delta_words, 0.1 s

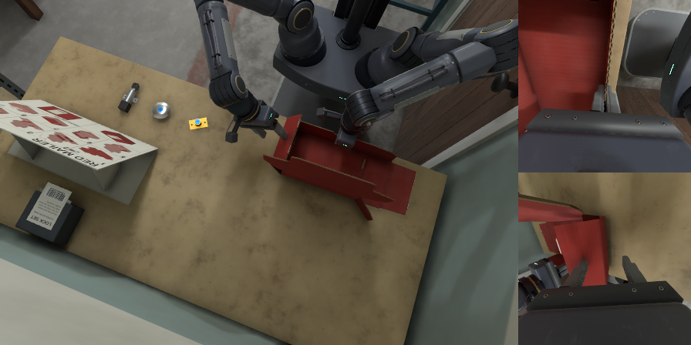R 46 952 365, 52 83 -18, -78 55 28, 65. L 256 1014 370, 0 100 -1, 34 1 94, 3. Base. Camera 1049, 1 97 26, 100 -1 0

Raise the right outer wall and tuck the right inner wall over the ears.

R right 21 up 1 near 8 tipaway 0 close 1 L left 1 down 4 away 1 tipaway 0 close 3 B500500500
